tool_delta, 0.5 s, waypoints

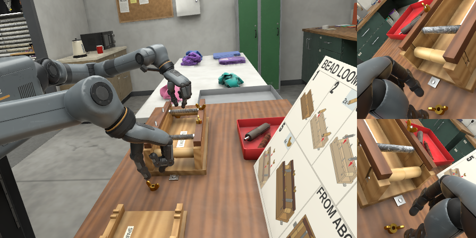R -86 314 544, -1 100 -1, 91 1 42, 11, tips 17 28 124, 25 66 125, 6 44 75, -13 40 66. L -26 315 1049, 0 100 -1, -82 0 58, 11, tips 17 -28 124, 25 -66 125, 6 -44 75, -13 -41 67. Camera 370, -4 34 94, 99 10 0

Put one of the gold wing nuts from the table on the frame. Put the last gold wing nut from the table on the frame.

R501502536500500500496t500503500i500498500m500500501r500500501 L500499535500500500489t501489498i499510497m500500496r500500496
